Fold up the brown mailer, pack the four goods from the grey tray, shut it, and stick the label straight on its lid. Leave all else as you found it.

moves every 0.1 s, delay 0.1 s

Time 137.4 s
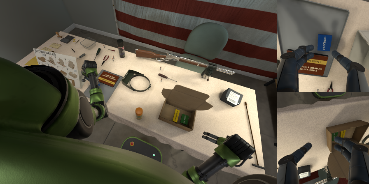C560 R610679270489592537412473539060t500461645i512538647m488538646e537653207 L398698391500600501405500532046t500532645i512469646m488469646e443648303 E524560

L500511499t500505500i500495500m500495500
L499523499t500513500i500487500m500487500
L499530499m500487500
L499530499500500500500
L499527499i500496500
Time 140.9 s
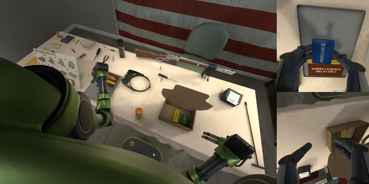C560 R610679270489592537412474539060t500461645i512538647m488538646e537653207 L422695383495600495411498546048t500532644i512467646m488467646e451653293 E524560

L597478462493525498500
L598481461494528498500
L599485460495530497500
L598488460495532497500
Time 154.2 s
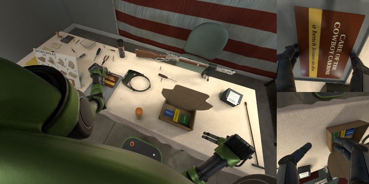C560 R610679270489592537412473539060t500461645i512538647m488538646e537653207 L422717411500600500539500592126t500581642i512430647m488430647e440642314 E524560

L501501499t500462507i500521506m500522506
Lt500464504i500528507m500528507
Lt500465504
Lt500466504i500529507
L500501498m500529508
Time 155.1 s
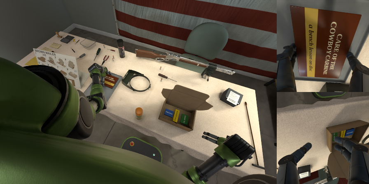C560 R610679270489592537412473539060t500461645i512538647m488538646e537653207 L422716411501600500539499592126t500572645i512425646m488425646e440642314 E524560

L497463490501497489500
L499451482500496484500
L504442474499498481500
L519440463498506484500
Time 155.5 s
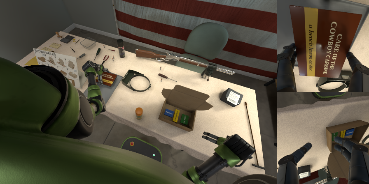C560 R610679270489592537412473539060t500461645i512538647m488538646e537653207 L421703407515599502535493594126t500572645i512425646m488425646e439644310 E524560

L537444454497515489500
L555452447497524497500
L568458443498530503500
L577465439500536508500
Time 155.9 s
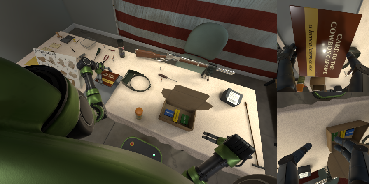C560 R610678270489592537412474539060t500461645i512538647m488538646e537653207 L435685392525597496550491586126t500572645i512425646m488425646e441649301 E524560

L583469437501540511500
L586474436503544512500
L587477437505547513500
L588482437507550512500
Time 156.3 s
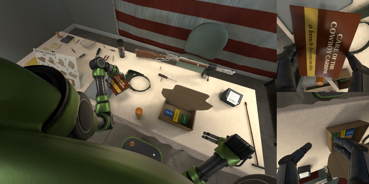C560 R610679270489592537412474539060t500461645i512538647m488538646e537653208 L462675371508599491585499553126t500572645i512425646m488425646e451653289 E524560

L589484438510552511500
L589488439511553509500
L589490440513555507500
L588494442514556505500
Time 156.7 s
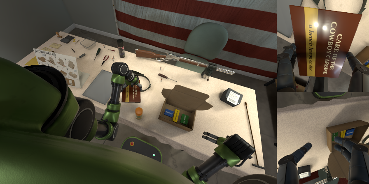C560 R610679270489592537412473539060t500461645i512538647m488538646e536653208 L492670350491599504599509496126t500572645i512425646m488425646e457655278 E524560

L586496445515556503500
L584500448514554501500
L583503452514552500500i500530507
L580508457514550500500
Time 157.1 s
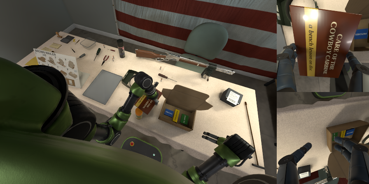C560 R610679270489592537412473539060t500461645i512538647m488538646e537653208 L521669333496596527576521439126t500572645i512425646m488425646e460656274 E524560

L577513461513549501500
L573518467512546502500
L569521472511543503500
L565523478510539504500
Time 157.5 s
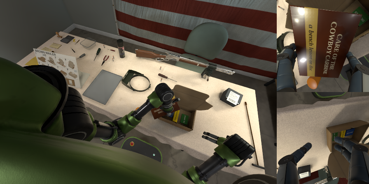C560 R610679270489592537412473539060t500461645i512538647m488538646e536653208 L547673321512591540532534412126t500572645i512425646m488425646e467655275 E524560

L560524483509535505500
L555523487507532506500
L548522490506528507500
L535516494504521506500
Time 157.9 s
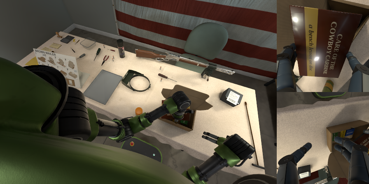C560 R610679270489592537412473539060t500461645i512538647m488538646e536653208 L568682315523588542492544411126t500572645i512425646m488425646e479652277 E524560

L522511496502514504500
L510505498
hold
L500499500500501500500
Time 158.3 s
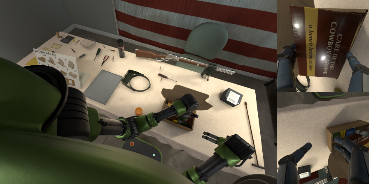C560 R610679270489592537412473539060t500461645i512538647m488538646e536653208 L576686314525588540476546414126t500572645i512425646m488425646e487650279 E524560

hold
hold
hold
hold
hold
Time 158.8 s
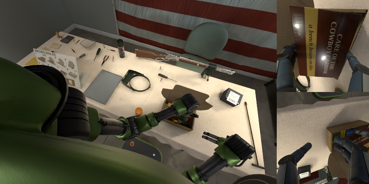C560 R610679270489592537412473539060t500461645i512538647m488538646e536653208 L576685314525588540475546415126t500572645i512425646m488425646e487649279 E524560

L498500500
hold
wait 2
L501506502500502502500
L504514504500503505500
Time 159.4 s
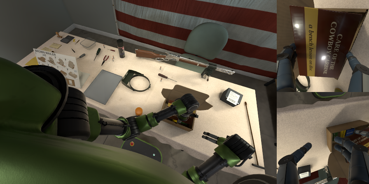C560 R610679270489592537412473539060t500461645i512538647m488538646e536653208 L576686314525588540475546415126t500572645i512425646m488425646e487649279 E524560

L505520506499504507500
L504521505498505508500
L502523504496505508500
L501524503495504508500
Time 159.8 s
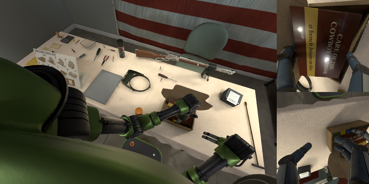C560 R610679270489592537412473539060t500461645i512538647m488538646e536653208 L577693316519591537467542415126t500572645i512425646m488425646e491648281 E524560

L500526502494503507500
L499526501494502505500i500531507m500528507
L499525500494501503500
L499521500494500502500
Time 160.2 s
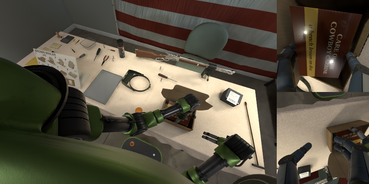C560 R610679270489592537412473539060t500461645i512538647m488538646e536653208 L578702317513594530461533414126t500572645i512425646m488425646e496645283 E524560

L499516499495499502500
L499511500495499501500
L499508500496499501500
L498509500496500501500
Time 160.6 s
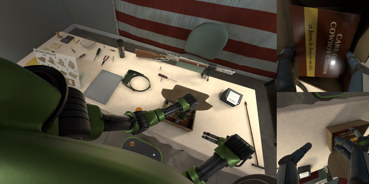C560 R610679270489592537412473539060t500461645i512538647m488538646e536653208 L578707317511596526461528412126t500571645i512424646m488423645e499643286 E524560

L498509500t500468505i500533508m500531508
hold
hold
Lt500470504i500536508m500534508
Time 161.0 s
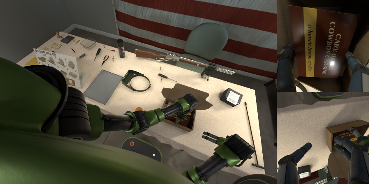C560 R610679270489592537412473539060t500461645i512538647m488538646e537653208 L578707318512596526462529412126t500569645i512423645m488421645e499643286 E524560

L497507499495501502500
hold
hold
L497502498498501501500
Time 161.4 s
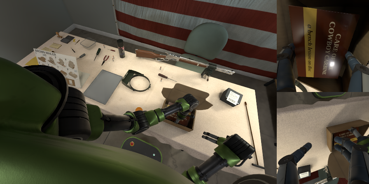C560 R610679270489592537412473539060t500461645i512538647m488538646e537653208 L578707318512596526462529412126t500569645i512422645m488421644e499643286 E524560

L496497497502501500500
L496494497503500499500
L497490498504500498500
L496493497503500498500i500533507m500529507
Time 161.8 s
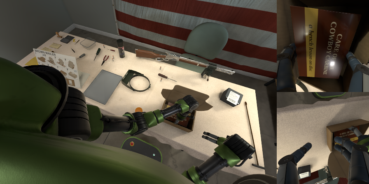C560 R610679270489592537412473539060t500461645i512538647m488538646e536653208 L577706317512595530462532413126t500572644i512425646m488425646e497644284 E524560

L497499497
L498505498
L499508499499500500500
L500507500498500500500
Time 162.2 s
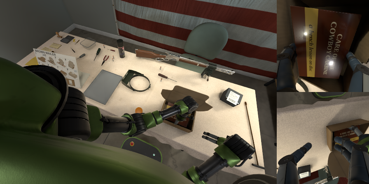C560 R610679270489592537412473539060t500461645i512538647m488538646e536653208 L577707316514594531462534414126t500572644i512425646m488425646e495645283 E524560

L500504500
L499503500498500501500
L499504500497500502500
L499504501496500503500
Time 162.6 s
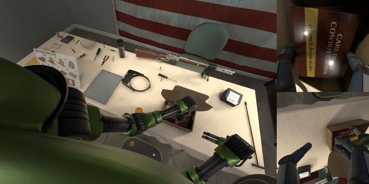C560 R610679270489592537412473539060t500461645i512538647m488538646e537653208 L577708317514594531463534414126t500572644i512425646m488425646e496645283 E524560

L499505501495500503500
L499505501
L499506501495501502500
hold
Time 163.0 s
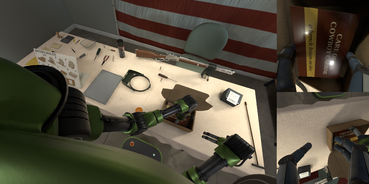C560 R610679270489592537412473539060t500461645i512538647m488538646e537653208 L578707317513595529463532413126t500571644i512424646m488424646e497644284 E524560

hold
hold
L499505500498500501500
L499504500500500500500
L499503500502500499500
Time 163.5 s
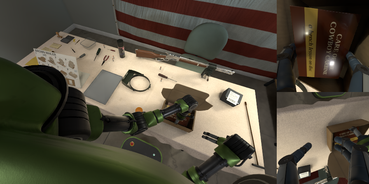C560 R610679270489592537412473539060t500461645i512538647m488538646e537653208 L578707317513595529463532413126t500571644i512424646m488424646e497644285 E524560

L499502500502500499500
hold
L500500500500500500500
hold
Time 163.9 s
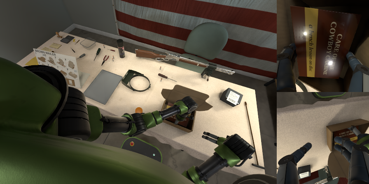C560 R610679270489592537412473539060t500461645i512538647m488538646e536653208 L578708317515593532464535414126t500572644i512425646m488425646e495645283 E524560

hold
L499500500500501500500t500476505i500524506m500521506
Lt500492503i500508503m500507503
L499500500t500501500i500499500m500499500
L499500500500500500500t500502500i500498499m500498499
Lt500502501i500496498m500496498
